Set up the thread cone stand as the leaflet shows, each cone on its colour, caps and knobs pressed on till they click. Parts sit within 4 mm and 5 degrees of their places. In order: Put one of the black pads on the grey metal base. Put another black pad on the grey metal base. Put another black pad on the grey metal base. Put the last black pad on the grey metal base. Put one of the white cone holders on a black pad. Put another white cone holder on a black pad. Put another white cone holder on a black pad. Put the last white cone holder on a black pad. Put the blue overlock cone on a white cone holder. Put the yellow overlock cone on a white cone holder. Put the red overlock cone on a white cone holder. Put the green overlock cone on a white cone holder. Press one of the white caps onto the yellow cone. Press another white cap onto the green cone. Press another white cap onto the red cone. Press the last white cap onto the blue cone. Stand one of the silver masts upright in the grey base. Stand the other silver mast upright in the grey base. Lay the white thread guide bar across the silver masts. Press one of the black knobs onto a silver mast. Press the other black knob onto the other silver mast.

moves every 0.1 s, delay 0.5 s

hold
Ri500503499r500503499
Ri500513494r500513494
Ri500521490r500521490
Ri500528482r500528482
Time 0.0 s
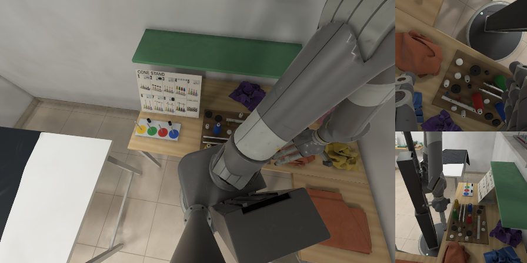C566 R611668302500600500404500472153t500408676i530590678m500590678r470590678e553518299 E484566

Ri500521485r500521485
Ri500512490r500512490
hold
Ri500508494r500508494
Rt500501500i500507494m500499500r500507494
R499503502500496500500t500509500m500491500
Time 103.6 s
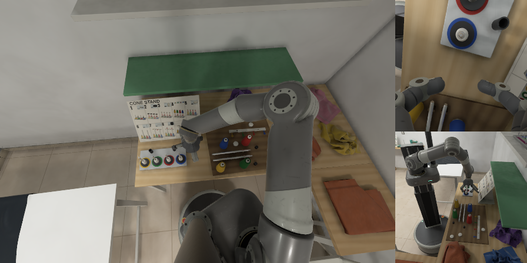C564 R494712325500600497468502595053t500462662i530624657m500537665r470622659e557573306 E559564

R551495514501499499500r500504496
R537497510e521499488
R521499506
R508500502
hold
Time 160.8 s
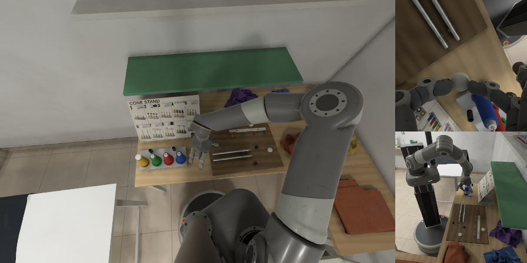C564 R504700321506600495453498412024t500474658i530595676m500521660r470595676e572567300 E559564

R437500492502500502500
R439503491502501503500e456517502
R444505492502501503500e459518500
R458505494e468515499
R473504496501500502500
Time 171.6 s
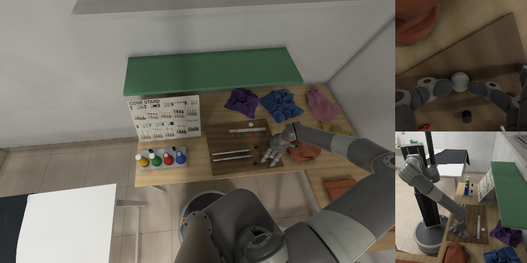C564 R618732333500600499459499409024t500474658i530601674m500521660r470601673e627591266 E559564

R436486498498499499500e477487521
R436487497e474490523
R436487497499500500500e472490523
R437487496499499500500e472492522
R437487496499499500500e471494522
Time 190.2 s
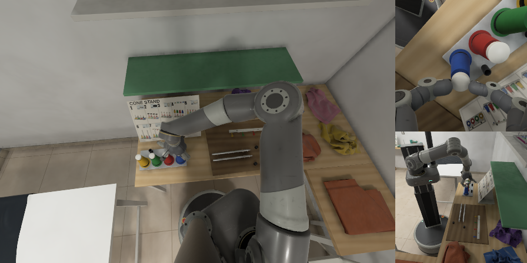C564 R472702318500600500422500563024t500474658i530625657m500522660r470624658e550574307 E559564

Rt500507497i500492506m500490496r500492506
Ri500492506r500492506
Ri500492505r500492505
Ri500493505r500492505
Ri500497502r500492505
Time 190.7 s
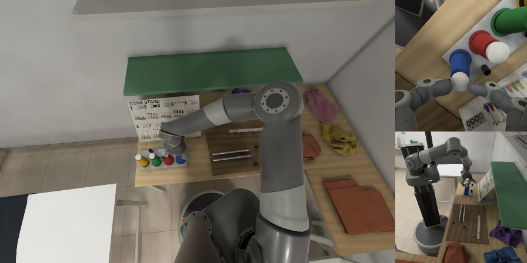C564 R472702318500600501422500563023t500474658i530618663m500520660r470618663e550574307 E559564

R500504500t500510495i500498501m500484492r500493504
R500510500499500500500t500515492i500502498m500476486
R500515500t500516492i500503498
R501520499r500497501
R501521499500500500500r500496501
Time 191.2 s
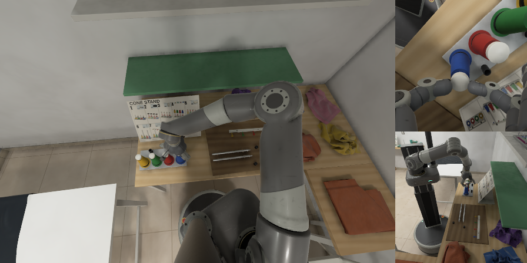C564 R472702318500600501422500563023t500474658i530607671m500520660r470606671e550574307 E559564

R501520499t500516495i500503498m500476490r500496502
hold
hold
R501513500
R501506500
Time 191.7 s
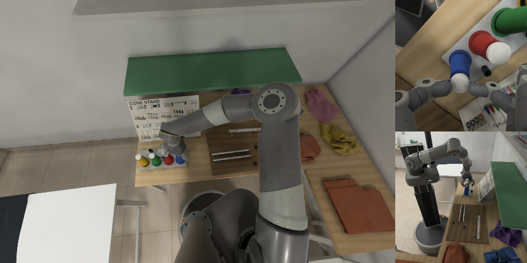C564 R471704319500600500422500563024t500474655i530605672m500521657r470599674e549576308 E559564

R501500499r500498500
R501496499e504499499
R501497499
Rt500516492m500476486
Rt500515491
Rm500475485
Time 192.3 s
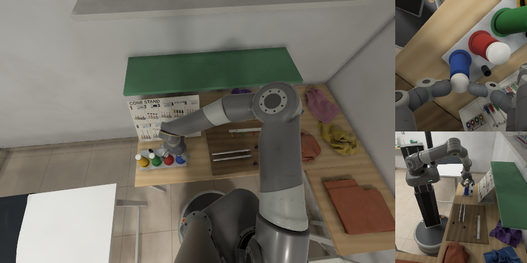C564 R472703318500600500422500563023t500474657i530605672m500520658r470596676e550575307 E559564

hold
R501498500
R501497500
R500497500
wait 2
Rt500508496i500501499m500487493
Rt500500499i500501500m500499500
Rt500498500m500502500
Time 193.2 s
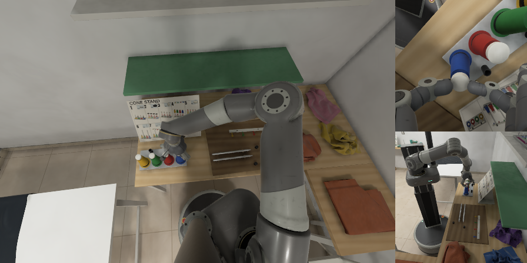C564 R472702317500600500422500563022t500475659i530605672m500520660r470594676e551574307 E559564

Rt500497500i500502499m500503500
Rt500495500m500505500
Rt500493499i500506496m500508499r500509496
Rt500496499i500511492r500516491
Ri500513490r500521488
Ri500513490r500519488
Rt500501500i500510492r500515490
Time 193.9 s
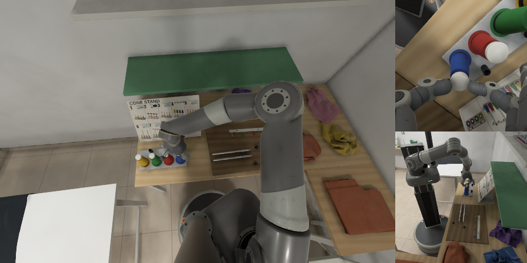C564 R472702318500600500422500563025t500473659i530605672m500521661r470594676e551574307 E559564

R500495499r500510493
R500485499i500503497r500506495
R501478500
R501478500r500502498
R500484500i500504497
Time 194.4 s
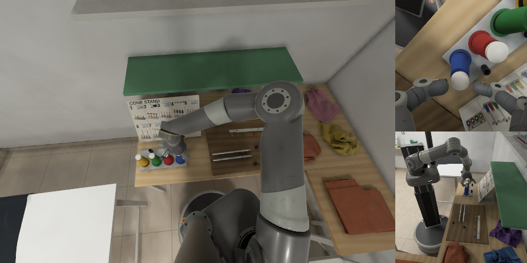C564 R472701318500600500422500563037t500468658i530620661m500529660r470616664e551574307 E559564

R500493500
Ri500504497
Ri500501499
R500500499r500503497
hold
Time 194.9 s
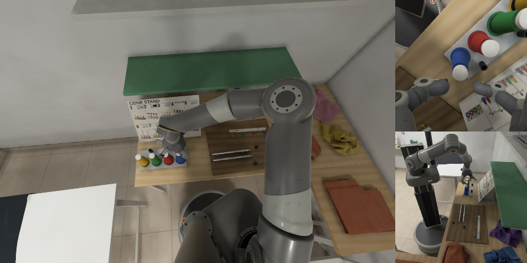C564 R472692318500600500422500563036t500469658i530621660m500529660r470622659e552568304 E559564

Ri500502498
hold
R500500499
hold
hold
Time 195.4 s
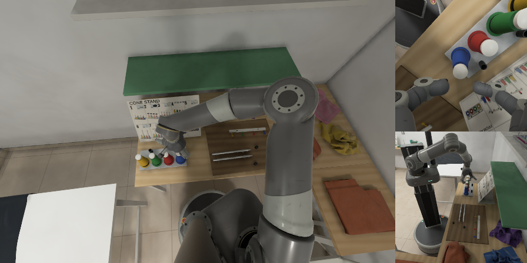C564 R472692317500600500422500563036t500469658i530623659m500529660r470622659e553567304 E559564

hold
Rt500498503i500501499m500502503r500502498
Rt500486513i500494505m500515513r500495504
Rt500463520i500485511m500538519r500486510
Rt500451517i500477515m500548516r500478514
Rt500451507i500480512m500542507r500481511
Ri500489505r500490505
Rt500483497i500499500m500512499
Rt500494498i500504497m500507498
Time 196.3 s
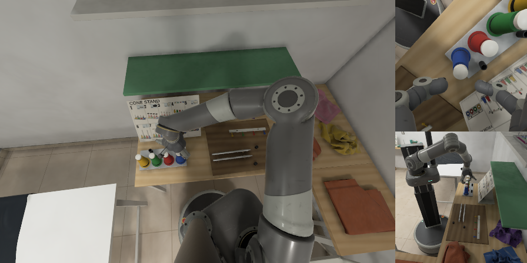C564 R472692317500600500422500563051t500463665i530619662m500537668r470618663e553567304 E559564

Ri500505497r500505497
R501500500t500507499i500492498m500493499r500492498
R503500500500498500500t500511500i500489498m500489500r500489498
R506500500500496500500t500511500m500488500
R508500501500494500500t500509499i500496497m500489499r500496497
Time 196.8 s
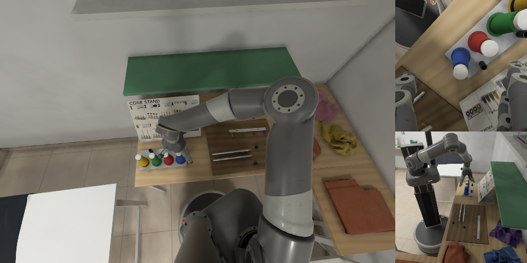C564 R472692317500600500422500563153t500409677i530590680m500587679r470590680e553567304 E559564

R511500502500492500500t500508499i500492498m500489499r500492498
R514500502499490500500t500507499i500490499m500489499r500490499e514501499
R517500501499487501500t500507500i500489500m500488500r500489500
R519501501499486501500t500507500i500488500m500487500r500488500
R520501502500485500500t500507500i500487500m500487501r500487500
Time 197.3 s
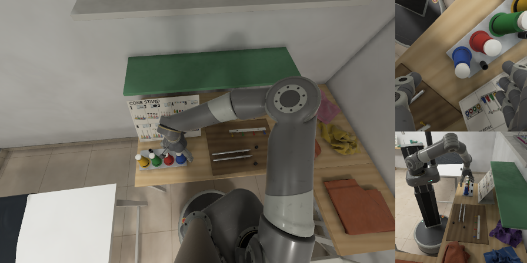C564 R474692317500600500420500559135t500419677i530578679m500577678r470578679e554567303 E559564

R520501502500485500500t500508500i500488500m500487500r500488500
R521501502499485500500t500509500i500488500m500487500r500488500
R522501502499485500500t500509500i500488500m500488500r500488500
R521502502500485500500t500510500i500488500m500488500r500488500
R520503501500484500500t500511500i500488500m500488500r500488500e517501496
